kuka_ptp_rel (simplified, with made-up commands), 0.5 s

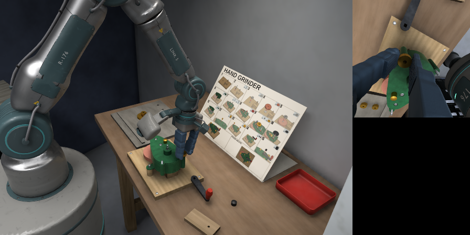R joints 27 31 120 -3 36 -102, 414 -200 113, -12 3 -99, -97 20 13, 23. Torso joints 257. Base. Camera -213 -674 759, 66 52 -54, 62 -78 1

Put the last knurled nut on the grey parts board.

PTP_REL {A1 -1.90, A2 -1.43, A3 3.15, A4 -11.95, A5 -7.05, A6 -49.64}
GRIP(10.1)
